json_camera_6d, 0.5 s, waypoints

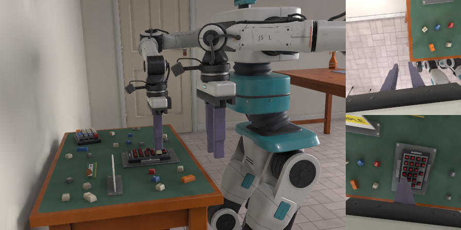R -46 100 1148, 3 97 22, -18 -21 96, 0. L 101 82 834, 4 97 22, -24 -20 95, 33. Base. Camera 1181, -4 -97 -22
{"right": {"position": [-0.046, 0.100, 1.148], "rotation": [-0.983, 0.072, -0.168, -0.179, -0.213, 0.960], "gripper": 0.000}, "left": {"position": [0.101, 0.082, 0.834], "rotation": [-0.970, 0.091, -0.226, -0.241, -0.204, 0.949], "gripper": 0.033}, "base": [0.000, 0.000, 0.000]}

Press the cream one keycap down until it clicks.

{"right": {"position": [-0.046, 0.108, 1.150], "rotation": [-0.983, 0.075, -0.167, -0.180, -0.215, 0.960], "gripper": 0.000}, "left": {"position": [0.100, 0.083, 0.833], "rotation": [-0.970, 0.093, -0.226, -0.241, -0.205, 0.949], "gripper": 0.033}, "base": [0.000, 0.000, 0.000]}
